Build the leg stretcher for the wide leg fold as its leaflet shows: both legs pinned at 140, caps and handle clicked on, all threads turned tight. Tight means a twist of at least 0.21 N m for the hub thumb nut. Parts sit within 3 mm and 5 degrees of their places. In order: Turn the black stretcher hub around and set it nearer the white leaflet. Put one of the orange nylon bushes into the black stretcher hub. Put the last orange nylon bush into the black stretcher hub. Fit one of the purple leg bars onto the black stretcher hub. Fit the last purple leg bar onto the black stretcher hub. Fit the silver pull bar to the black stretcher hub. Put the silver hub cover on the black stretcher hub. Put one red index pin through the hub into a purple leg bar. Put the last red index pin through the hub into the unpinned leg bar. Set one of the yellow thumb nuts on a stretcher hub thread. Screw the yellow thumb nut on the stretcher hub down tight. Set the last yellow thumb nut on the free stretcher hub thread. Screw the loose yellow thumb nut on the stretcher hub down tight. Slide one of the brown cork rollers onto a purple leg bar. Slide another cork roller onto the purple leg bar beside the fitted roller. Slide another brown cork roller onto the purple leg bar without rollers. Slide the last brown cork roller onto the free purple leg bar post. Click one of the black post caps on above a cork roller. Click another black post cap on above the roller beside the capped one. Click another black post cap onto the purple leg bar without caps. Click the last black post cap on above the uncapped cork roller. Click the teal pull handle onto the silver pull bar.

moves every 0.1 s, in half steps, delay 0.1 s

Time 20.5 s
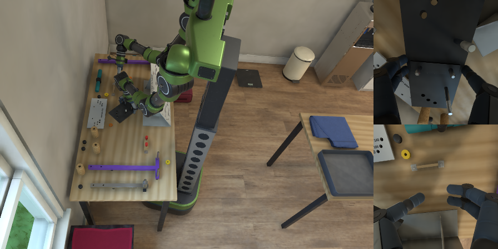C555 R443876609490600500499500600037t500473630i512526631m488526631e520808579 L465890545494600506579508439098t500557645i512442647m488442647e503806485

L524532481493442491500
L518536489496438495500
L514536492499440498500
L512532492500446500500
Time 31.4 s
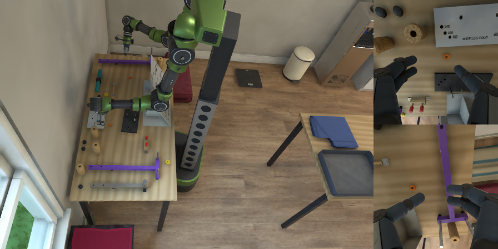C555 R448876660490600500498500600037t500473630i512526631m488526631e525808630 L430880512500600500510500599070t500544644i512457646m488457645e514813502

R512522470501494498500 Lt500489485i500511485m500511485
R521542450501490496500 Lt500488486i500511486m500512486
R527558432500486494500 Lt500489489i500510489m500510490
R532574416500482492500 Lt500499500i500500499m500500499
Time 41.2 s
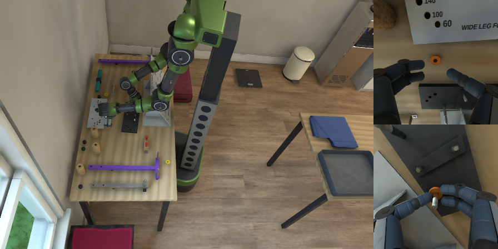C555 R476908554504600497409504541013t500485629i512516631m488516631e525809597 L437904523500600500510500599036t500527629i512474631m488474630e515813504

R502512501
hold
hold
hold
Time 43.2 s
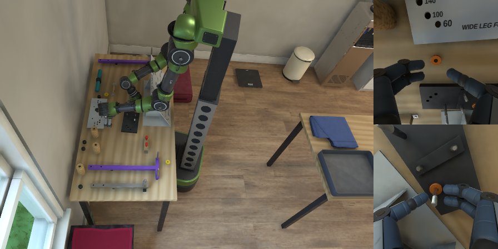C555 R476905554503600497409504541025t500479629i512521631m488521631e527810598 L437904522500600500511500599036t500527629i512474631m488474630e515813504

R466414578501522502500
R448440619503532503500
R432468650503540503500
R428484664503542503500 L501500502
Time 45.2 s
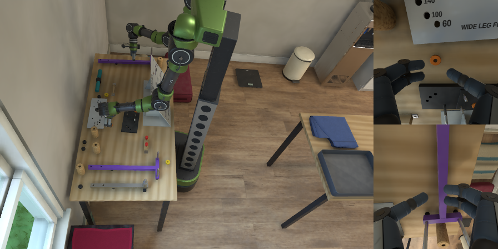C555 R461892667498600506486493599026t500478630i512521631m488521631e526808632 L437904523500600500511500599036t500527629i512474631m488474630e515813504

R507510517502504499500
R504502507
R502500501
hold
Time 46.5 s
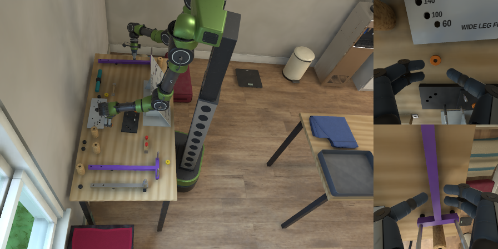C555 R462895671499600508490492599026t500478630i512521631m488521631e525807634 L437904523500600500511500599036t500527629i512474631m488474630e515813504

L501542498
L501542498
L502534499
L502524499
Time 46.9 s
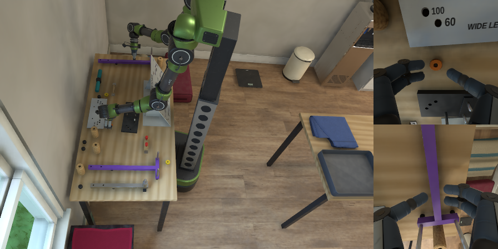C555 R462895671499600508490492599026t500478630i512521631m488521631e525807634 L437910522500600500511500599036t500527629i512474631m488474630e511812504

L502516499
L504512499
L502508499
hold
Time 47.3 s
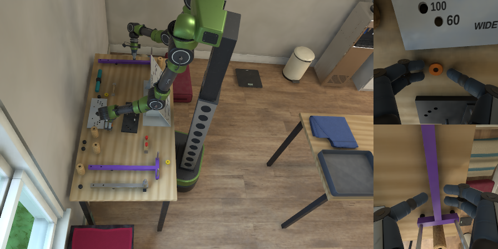C555 R462895671499600508490492599026t500478630i512521631m488521631e525807634 L437914522500600499511500599036t500527629i512474631m488474630e509812504

hold
hold
Lt500497501i500504500m500504500
Lt500496501i500505500m500505500
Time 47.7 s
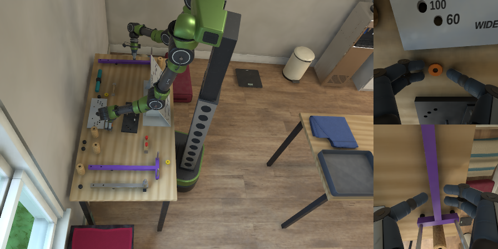C555 R462895671499600508490492599026t500478630i512521631m488521631e525807634 L437914523500600500511500599036t500527629i512474631m488474630e508812504

Li500505500m500505500
L501500498t500496500i500505500m500505500
Lt500495500i500505500m500505500
Li500505500m500505500
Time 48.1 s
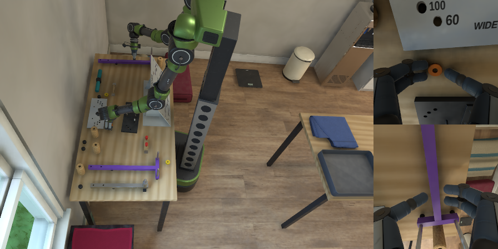C555 R462895671499600508490492599026t500478630i512521631m488521631e525807634 L437914523500600500511500599026t500522629i512480631m488480630e508812504

Lt500496500i500505500m500505500
Lt500496501i500505500m500505500
Lt500496501i500505500m500505500
Lt500501500i500501500m500501500
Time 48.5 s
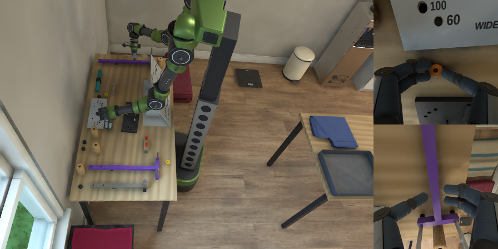C555 R462895671499600508490492599026t500478630i512521631m488521631e525807634 L437914522500600500511500599016t500518629i512485631m488485631e509812504

Lt500498498i500502498m500502498
Lt500497498
Li500503498m500503498
Lt500496499
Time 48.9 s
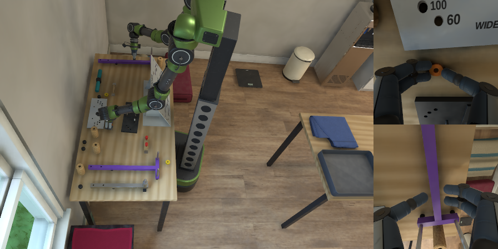C555 R462895671499600508490492599026t500478630i512521631m488521631e525807634 L437914522500600500511500599016t500518629i512485631m488485630e509812504

hold
Lt500497499
hold
hold
Rt500497502i500502502m500502502
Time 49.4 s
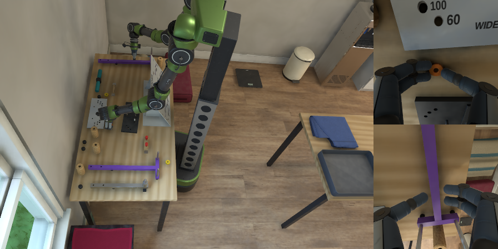C555 R462895671499600508490492599026t500478630i512521631m488521631e525807634 L437914522500600500511500599015t500517629i512485631m488485630e509812504

Rt500486511i500513510m500513510
Rt500467518i500532517m500532517
Rt500456514i500540514m500541514
Rt500462505i500535506m500535506
Rm500520500
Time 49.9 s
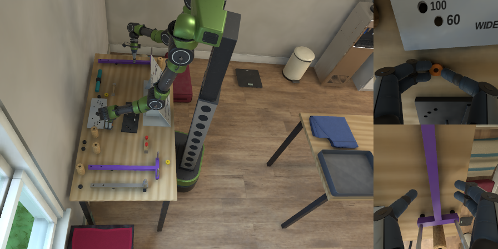C555 R462895671499600508490492599085t500448647i512550648m488550648e525807634 L437914522500600500511500599015t500517629i512485631m488485630e509812504

Rt500490498i500512498m500512498
hold
hold
Rt500508500i500492500m500492500 L502494499
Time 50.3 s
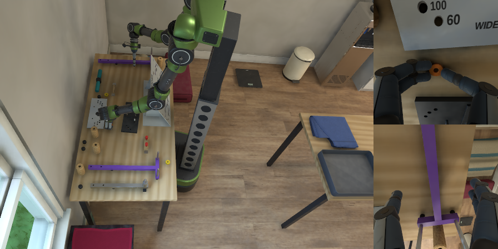C555 R462895671499600508490492599126t500425646i512572647m488572647e525807634 L437914522500600500511500599015t500517629i512485631m488485630e509812504

Rt500512500i500489500m500489500 L504484499
Rt500511499i500490499m500489499 L513466501502500501500
Rt500510499i500491499m500490499 L526450503t500497499
Rt500511500i500490500m500489500 L556438507504504499500t500496498i500503499m500503499
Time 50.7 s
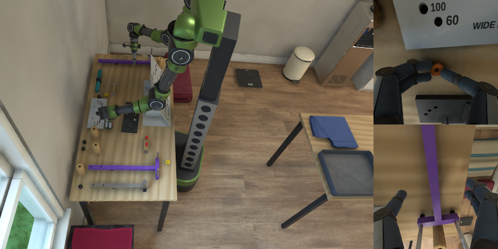C555 R462895671499600508490492599110t500436646i512562647m488562647e525807634 L437912523500600500511500599013t500517628i512486630m488486630e510812504

Rt500512500i500488500m500489500 L587432513506506498500
Rt500503500i500498500m500498500 L621430518506510498500
Rt500506500i500496500m500495500 L641432520508510500500
Rt500501500i500501500m500499500 L641440520508510500500
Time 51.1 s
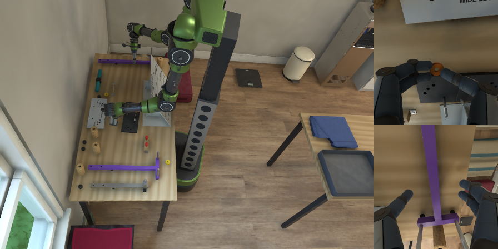C555 R462895671499600508490492599087t500447646i512552647m488551647e525807634 L448902524500600502514498599013t500517629i512486630m488486630e526815503

Rt500504500i500497500m500497500 L630454519508510498500
L606472516506508498500
Rt500503500m500498500 L582490512506506498500
Rt500506500i500496500m500495500 L552504508504504499500
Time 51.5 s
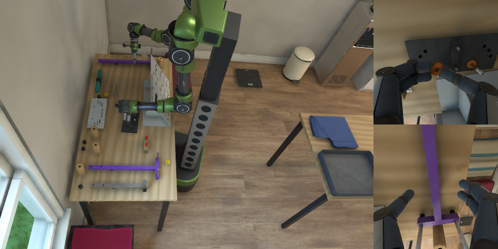C555 R462895671499600508490492599083t500450646i512550647m488549647e525807634 L469894528500600506519494598013t500517629i512486630m488486630e548813502

Rt500501500i500499500m500499500 L530510504
Rt500499500i500499500 L515510500
Rt500497500
hold
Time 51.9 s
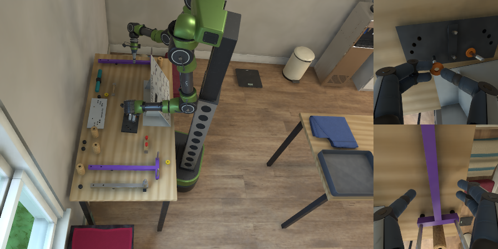C555 R462895671499600508490492599078t500453646i512548647m488547647e524807634 L476895529501600508521492598013t500517629i512486630m488486630e553812502

Rm500501500
L502500499
hold
L501500498
L501500496500502500500
L501502496
L501504496
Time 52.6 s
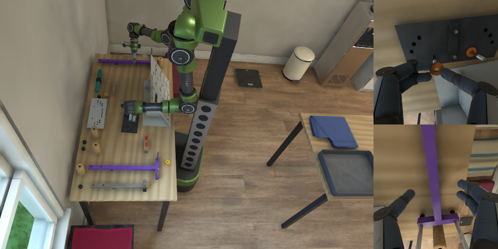C555 R462895671499600508490492599080t500451646i512548647m488548647e525807634 L476895529501600508521492597013t500517629i512486630m488486630e553812502

L501508498
L501512498
L502514499
L502516499
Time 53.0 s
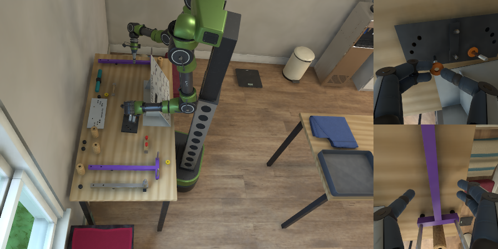C555 R462895671499600508490492599080t500451646i512548647m488548647e525807634 L476896529501600508522492597013t500517629i512486630m488486630e553812502

L502520499
L502526499
L502534499
L501542498
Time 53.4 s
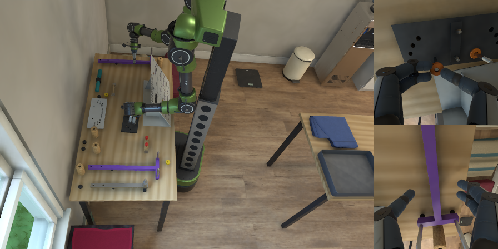C555 R462895671499600508490492599080t500451646i512548647m488548647e525807634 L476899529501600508522492597013t500517629i512486630m488486630e551812502

L501546498
L501546498
L502540499
L502530499
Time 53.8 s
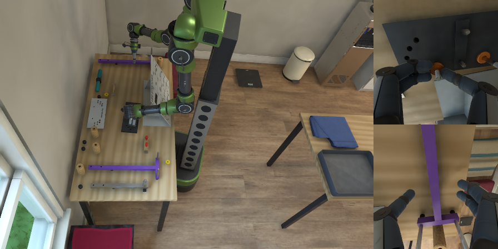C555 R462895671499600508490492599080t500451646i512548647m488548647e525807634 L476906529501600508522492597013t500517629i512486630m488486630e548813502

L502518499
hold
hold
hold
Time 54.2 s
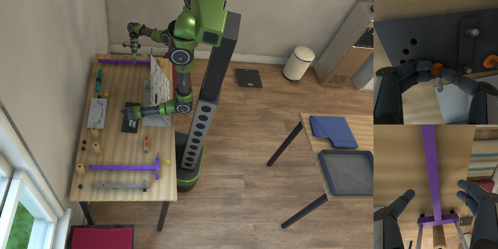C555 R462895671499600508490492599080t500451646i512548647m488548647e525807634 L476910529501600508522492597013t500517629i512486630m488486630e547813502

R501498498t500504500i500496500m500496500 Li500502499m500502499
Rt500512500i500488500m500488500 L502498499t500499500i500501500m500501500
R499496496m500488500 Lt500501500i500499500m500499500
Rt500502500i500499500m500499500 L502494499t500502500i500498500m500498500
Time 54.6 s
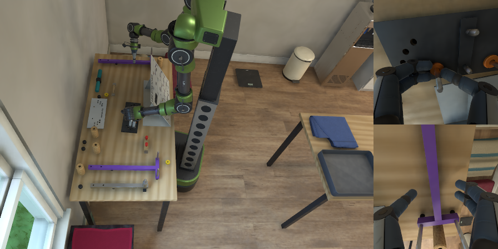C555 R462895671499600508490492599067t500458646i512542647m488541647e525807634 L476910529501600508522492597013t500517629i512486630m488486630e547813502

Rt500504500i500497500m500497500 L501488498t500504500i500496500m500496500
R501496498t500504500i500496500m500496500 L501480498t500504500i500494500m500494500
Rt500503500i500498500m500498500 L501462498
Rt500506499i500495499m500495499 L501442498t500502501
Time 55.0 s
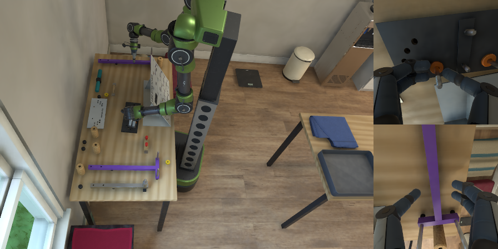C555 R462894671499600508490492599057t500463646i512537647m488537647e525807634 L476908529501600508522492597022t500520629i512481630m488482630e547813502

Rt500502500i500499500m500499500 L499414496499500498500m500498500
Rt500505499i500496499m500496499 L487396491497500497500i500499500
Rt500499500i500499500m500499500 L453398474488500487500
L417416455479500477500
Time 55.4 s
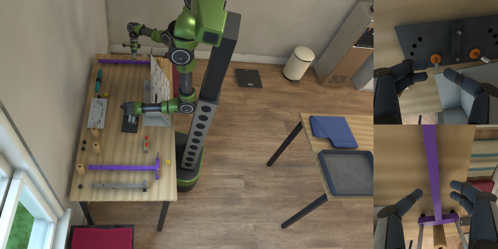C555 R462894670499600508490492599050t500467645i512534646m488534646e525807634 L475895528502600507522493597025t500522630i512479630m488479630e551812502

L392442443473498472500
L390466442473498472500
L410490453479498477500
L434506465482498482500
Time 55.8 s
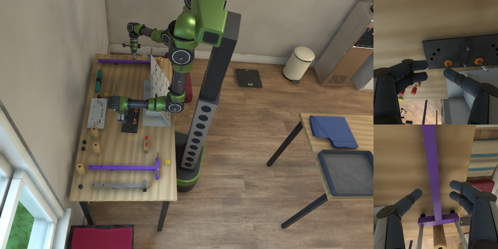C555 R462894671499600508490492599052t500465645i512534646m488534646e524807634 L460886519516599494521503598026t500522630i512479631m488479630e535815503

L462514477
L482516486
L494512493498500499500
hold
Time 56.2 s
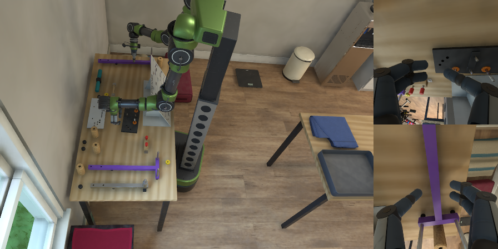C555 R462894670499600508490492599052t500465645i512534646m488534646e525807634 L453888516522597488520507598026t500522630i512479631m488479630e522814503

hold
hold
L502500499
hold
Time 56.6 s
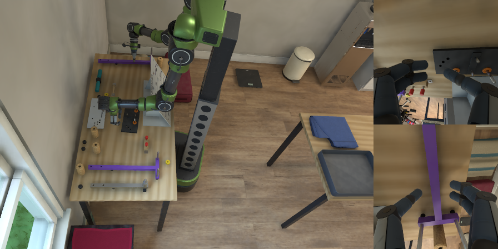C555 R462894670499600508490492599052t500465645i512534646m488534646e525807634 L453889515522597488520507598026t500522630i512479631m488479630e521814503

R501508498t500505500i500495500m500495500
R501524498
R500540500502500499500i500495500
R500552500t500505500i500495500m500496500
R502550499t500505500i500495500m500496500
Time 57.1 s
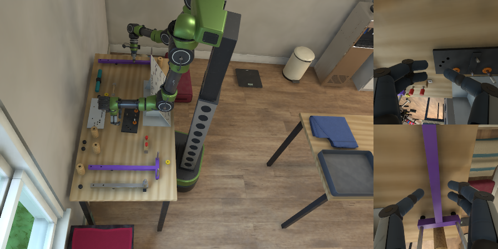C555 R462897670499600508490492599043t500470645i512530646m488530646e523806635 L453889515522597488520507598026t500522630i512479631m488479630e521814503

R502540499t500505500i500495500m500496500
R503526497t500505500i500495500m500496500
Rt500504500i500495500m500496500
Rt500505500i500495500m500496500
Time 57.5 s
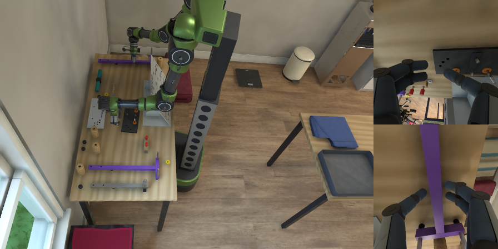C555 R462904671499600508490492599032t500475645i512524646m488525646e520804638 L453889516522597488520507598026t500522630i512479631m488479630e521814503

R502500499t500504500i500495500m500496500
R502500499t500504500i500495500m500496500
Rt500504500i500495500m500496500
Rt500504500i500499500m500496500
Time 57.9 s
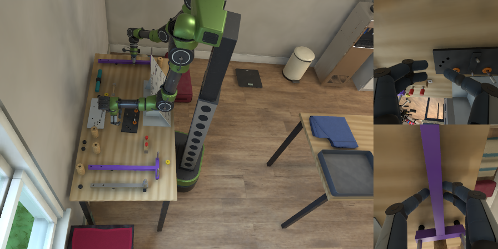C555 R462905670499600508490492599022t500480645i512519646m488521646e519804638 L453889515522597488520507598026t500522630i512479631m488479630e521814503

Rt500499500i500501500m500496500
Rt500499500m500499500
Rt500513495i500489496m500492497
Rt500525488i500479492m500482493
Rt500533481i500473488m500474488
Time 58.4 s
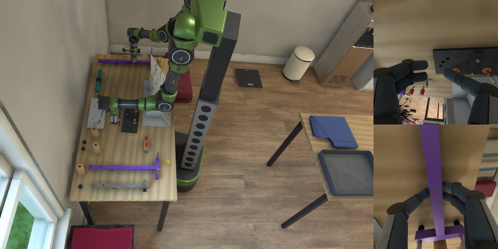C555 R462905670499600508490492599017t500483645i512517646m488517646e519804638 L453889515522597488520507598026t500522630i512479631m488479630e521814503

Rt500531482 Lt500501500
Lt500507506i500494506m500494506
Rt500530483 Lt500523515i500478515m500478515
Lt500541517i500459517m500459517
Lt500541510i500455509m500455509
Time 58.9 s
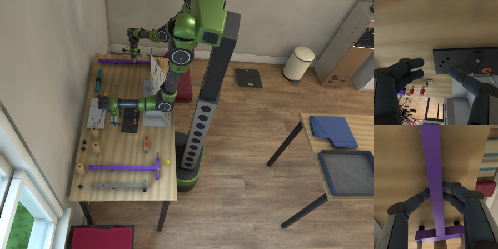C555 R462905670499600508490492599015t500484644i512517646m488517646e519804638 L453889515522597488520507598054t500536641i512466642m488466642e521814503

hold
Lt500515498i500485498m500485498
Lt500507498
Lt500504499
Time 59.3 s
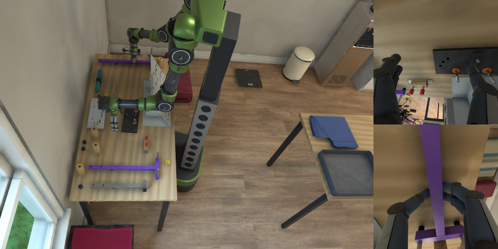C555 R462905670499600508490492599015t500484644i512517646m488517646e519804638 L453889515522597488520507598126t500573646i512427647m488427647e521814503

R502496499 Lt500497500i500504500m500504500
R502490499 Lt500488500i500512500m500512500
R502480499500498500500 Lm500512500
R502464499500494500500 Lt500490499i500510499m500511499
R502448499500488500500 Lt500490499i500511499m500511499
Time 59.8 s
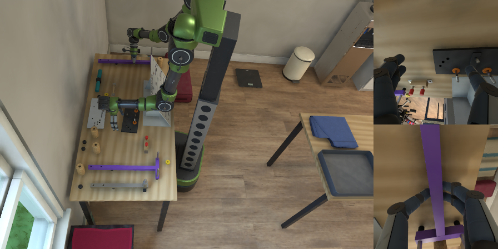C555 R462905671499600508489492599015t500484644i512517646m488517646e520804638 L453889516522597488520507598111t500565646i512436647m488437647e521814503

R502434499500476500500 Lt500489500i500511500m500511500
R504422499501466502500 Lt500488500i500512500m500513500
R504416501501454502500 Lt500488500i500512500m500511500
R505414503503448503500 Lt500497500i500503500m500503500
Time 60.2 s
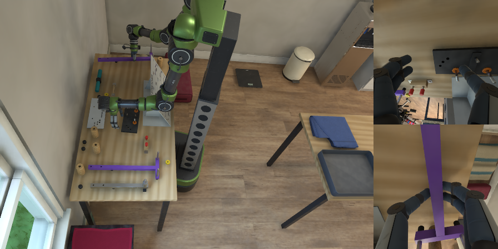C555 R462897671498600508479492597015t500484644i512517646m488517646e523806635 L453889516522597488520507598085t500552646i512449647m488450647e521814503

R505428509508446508500 Lt500498500i500502500m500503500
R508446514513446511500 Lt500498500i500502500m500502500
R518476520511448509500 Lt500493500i500505500m500505500
R527504521504448501500 Lt500499500i500501500m500501500
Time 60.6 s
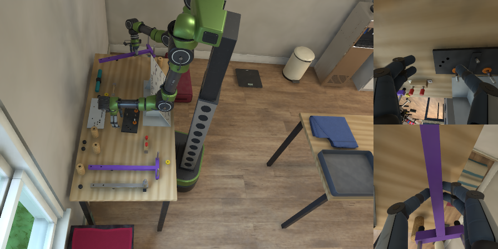C555 R462885672492599510453487587015t500484644i512517646m488517646e526808632 L453889516522597488520507598074t500547645i512455647m488456646e521814503

R527526521497454490500 Lt500496500i500504500m500504500
R519536517492460486500 Lt500501500i500501500m500499500
R512536511492468488500 Lm500499500
R508532506496474493500 Lt500501500i500499500
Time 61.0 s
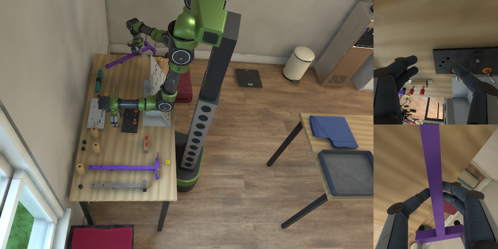C555 R466888676491599508432488572015t500484644i512517646m488517646e525807633 L453889515522597488520507598067t500543646i512458647m488459646e521814503

R507522502499480496500
R504514501500486500500
hold
R503500497
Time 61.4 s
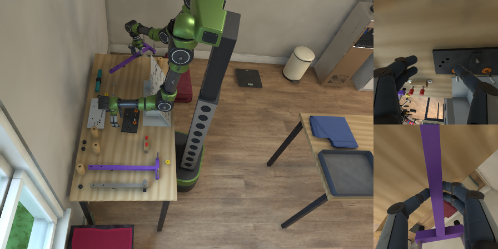C555 R466893677494600505423492563015t500484644i512517646m488517646e521805636 L453889516522597488520508598069t500543646i512458647m488458646e521814503

hold
hold
hold
Rt500529484i500473487m500475488
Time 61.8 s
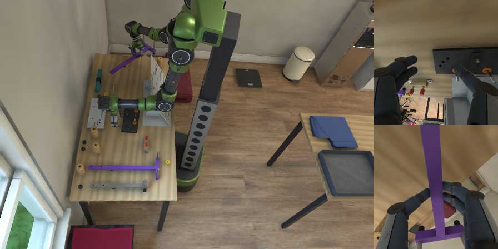C555 R467894677493600505422492562015t500484644i512517646m488517646e521805636 L453889516522597488520507598069t500543646i512458647m488458646e521814503

hold
hold
L501500498 B499503502
B496513509
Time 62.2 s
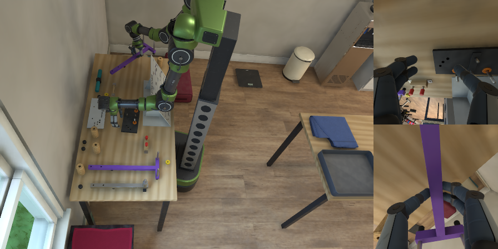C555 R467894677493600505422492562015t500484644i512517646m488517646e521805636 L453889516522597488520507598069t500543646i512458647m488458646e521814503

L501500496 B491526520
B486540530
R502486485 B483550537
B480558542
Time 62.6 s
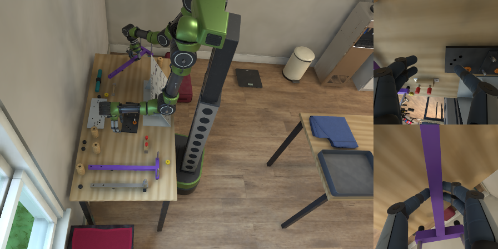C555 R462895664493600504419492558015t500484644i512517646m488517646e519805624 L456889502523597488515508598069t500543646i512458647m488458646e525814492

B479560544
B479559544
B481553540
B484544534
